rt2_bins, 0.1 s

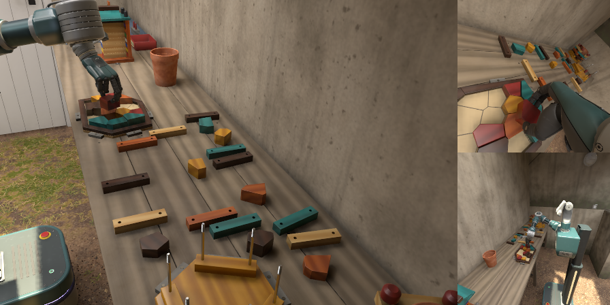R 435 -116 101, 0 0 -100, 52 -86 0, 38, tips 16 17 124, 24 71 126, 6 69 125, -10 43 56, -22 42 51. Base. Camera 204 -1328 625, 43 73 -52, 88 -48 5

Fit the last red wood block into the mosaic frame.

0 128 122 126 128 128 111 192 128 128 128 128 128 128 128 128 128 128 128 128 128 128 128 128 128 128
